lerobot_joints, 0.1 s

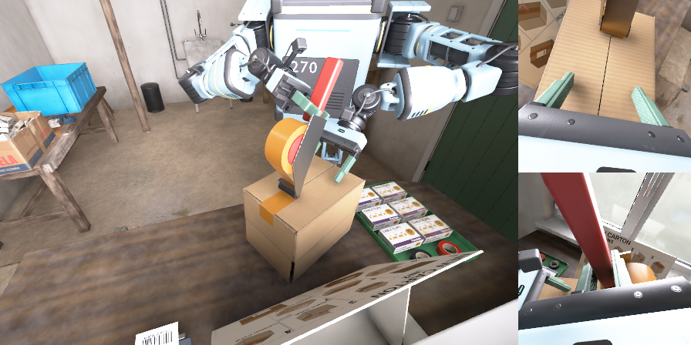R joints 76 26 -64 108 36 -43 5, 541 52 384, 63 73 -27, 75 -46 47, 22. L joints 96 40 -106 121 32 -52 72, 482 75 209, 61 -38 -69, -53 -85 0, 93. Torso joints 503. Base. Camera 1029 84 586, -76 -26 -59, -31 95 -2
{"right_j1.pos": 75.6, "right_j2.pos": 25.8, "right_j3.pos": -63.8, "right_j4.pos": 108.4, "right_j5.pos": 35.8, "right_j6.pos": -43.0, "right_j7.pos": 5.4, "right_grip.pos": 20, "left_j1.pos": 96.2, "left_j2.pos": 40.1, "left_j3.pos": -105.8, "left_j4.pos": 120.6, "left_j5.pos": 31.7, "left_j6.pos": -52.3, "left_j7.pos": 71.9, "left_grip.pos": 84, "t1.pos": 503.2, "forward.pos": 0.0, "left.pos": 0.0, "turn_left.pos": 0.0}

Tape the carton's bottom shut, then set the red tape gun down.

{"right_j1.pos": 75.6, "right_j2.pos": 25.8, "right_j3.pos": -63.7, "right_j4.pos": 108.2, "right_j5.pos": 36.1, "right_j6.pos": -43.0, "right_j7.pos": 5.5, "right_grip.pos": 0, "left_j1.pos": 99.2, "left_j2.pos": 40.6, "left_j3.pos": -106.0, "left_j4.pos": 121.3, "left_j5.pos": 36.8, "left_j6.pos": -52.4, "left_j7.pos": 68.7, "left_grip.pos": 84, "t1.pos": 502.6, "forward.pos": 0.0, "left.pos": -0.1, "turn_left.pos": 0.0}
